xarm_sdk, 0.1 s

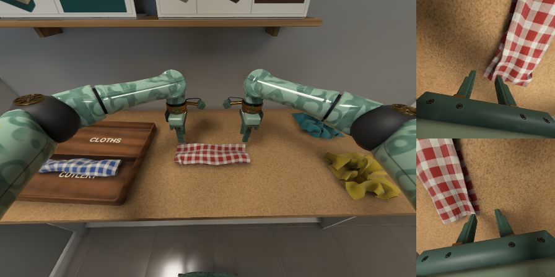R 601 -147 868, -4 1 -100, 100 0 -4, 39. L 600 108 866, -5 1 -100, -100 1 5, 42. Base. Head 0 46. Camera 194 0 1266, 70 0 -72, 0 -100 0
right.set_servo_cartesian([601.1, -146.9, 868.0, -177.4, -0.8, 89.8])
right.set_gripper_position(300)
left.set_servo_cartesian([600.0, 107.9, 866.3, 176.9, 0.3, -90.8])
left.set_gripper_position(321)
base.move(0.0, 0.0, 0.0)
head.move(0.0, 45.8)

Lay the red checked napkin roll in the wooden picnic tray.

right.set_servo_cartesian([589.6, -146.0, 880.3, -178.4, -0.8, 89.8])
right.set_gripper_position(424)
left.set_servo_cartesian([588.5, 109.9, 879.6, 177.9, 0.3, -90.3])
left.set_gripper_position(429)
base.move(0.1, -0.1, 0.0)
